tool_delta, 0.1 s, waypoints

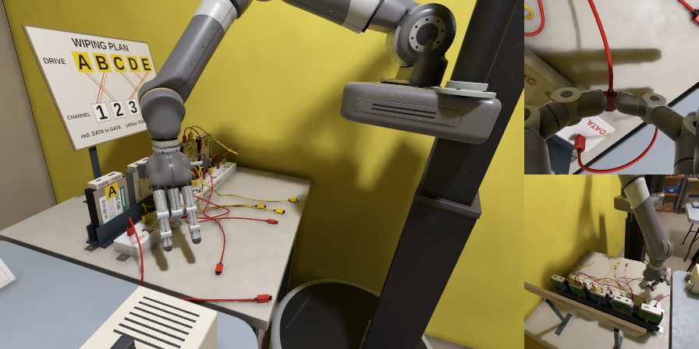R -193 372 552, 6 100 -7, 46 -9 -88, 7, tips 0 -17 159, 30 103 174, 0 13 160, -30 100 175. Base. Camera 454, 3 39 92, 100 -8 0

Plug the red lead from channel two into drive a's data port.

R489500459498506522493t500513492i500506496m500481489r500500500 B500500500
